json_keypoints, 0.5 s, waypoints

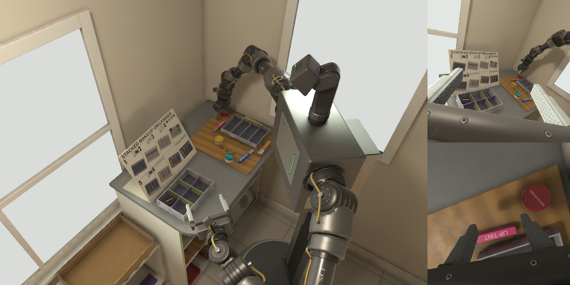R 270 -778 81, 12 -18 -98, -76 -65 2, 68. L 435 114 426, 18 -98 -7, -98 -19 8, 110. Base. Camera 479 778 1381, -8 -71 -70, -99 11 0
{"right": {"points": [255.6, -756.8, 197.8, 303.7, -749.0, 79.6, 236.9, -806.8, 81.6]}, "left": {"points": [412.5, 232.1, 434.0, 371.1, 102.1, 431.0, 498.3, 126.8, 420.1]}, "base": [0.0, 0.0, 0.000]}

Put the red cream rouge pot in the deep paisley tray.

{"right": {"points": [214.3, -825.0, 195.3, 267.2, -823.7, 78.9, 194.6, -874.0, 78.9]}, "left": {"points": [412.7, 232.2, 433.9, 371.2, 102.2, 430.9, 498.4, 126.9, 420.1]}}
